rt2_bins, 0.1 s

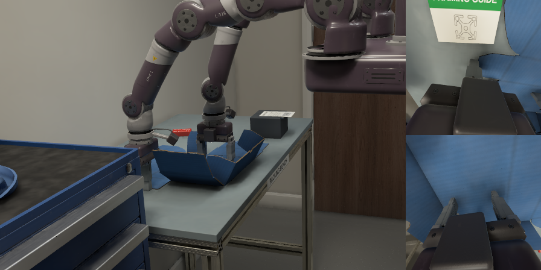R 451 -1 795, 0 0 -100, 100 6 0, 80. L 553 221 792, 0 0 -100, 7 -100 0, 0. Base. Camera -206 1253 1266, 47 -84 -26, -88 -47 -6

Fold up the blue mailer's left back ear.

0 128 128 128 128 128 128 37 128 127 129 128 128 128 255 128 128 128
